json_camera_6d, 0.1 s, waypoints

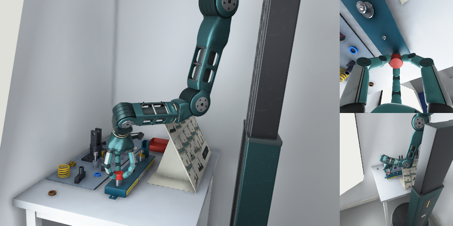R -178 210 1081, -8 96 26, 28 27 -92, 28, tips 0 -23 151, 19 11 152, -19 11 152. Base. Camera 563, 8 -97 -25
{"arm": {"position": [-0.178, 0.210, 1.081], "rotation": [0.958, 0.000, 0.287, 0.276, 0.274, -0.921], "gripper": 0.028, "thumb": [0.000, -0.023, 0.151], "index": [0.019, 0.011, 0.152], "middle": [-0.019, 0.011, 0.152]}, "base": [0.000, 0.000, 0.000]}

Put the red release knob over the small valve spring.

{"arm": {"position": [-0.177, 0.208, 1.081], "rotation": [0.959, -0.007, 0.284, 0.275, 0.270, -0.923], "gripper": 0.014, "thumb": [0.000, -0.019, 0.150], "index": [0.014, 0.008, 0.150], "middle": [-0.014, 0.007, 0.150]}, "base": [0.000, 0.000, 0.000]}
